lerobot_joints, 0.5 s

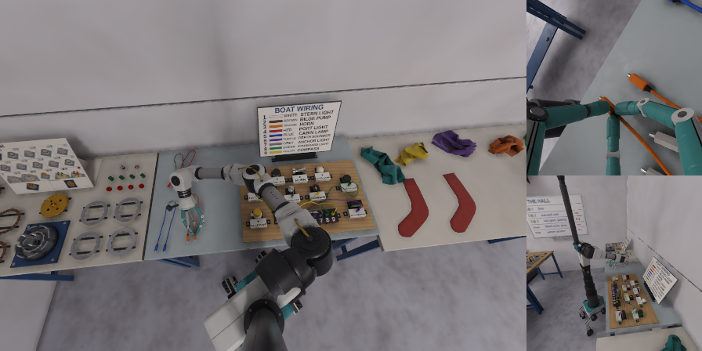R joints 65 12 -90 53 -67 89 -116, 430 97 29, -62 32 -72, 64 -33 -69, 7, tips 0 -12 200, 7 3 199, -9 4 199. Torso joints 450. Base. Camera 34 -42 1103, 38 -27 -89, -59 -81 0
{"j1.pos": 64.8, "j2.pos": 11.6, "j3.pos": -89.5, "j4.pos": 52.6, "j5.pos": -66.8, "j6.pos": 89.0, "j7.pos": -116.4, "grip.pos": 4, "thumb_x.pos": 0.0, "thumb_y.pos": -12.5, "thumb_z.pos": 199.9, "index_x.pos": 6.8, "index_y.pos": 3.3, "index_z.pos": 198.9, "middle_x.pos": -8.8, "middle_y.pos": 3.8, "middle_z.pos": 198.8, "t1.pos": 449.5, "forward.pos": 0.0, "left.pos": 0.0, "turn_left.pos": 0.0}

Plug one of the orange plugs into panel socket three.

{"j1.pos": 79.5, "j2.pos": 17.1, "j3.pos": -91.3, "j4.pos": 79.2, "j5.pos": -76.0, "j6.pos": 84.2, "j7.pos": -92.0, "grip.pos": 0, "thumb_x.pos": 0.0, "thumb_y.pos": -12.1, "thumb_z.pos": 199.8, "index_x.pos": -1.1, "index_y.pos": 2.1, "index_z.pos": 196.4, "middle_x.pos": -2.2, "middle_y.pos": 2.6, "middle_z.pos": 196.5, "t1.pos": 449.8, "forward.pos": 0.1, "left.pos": -0.1, "turn_left.pos": 0.0}
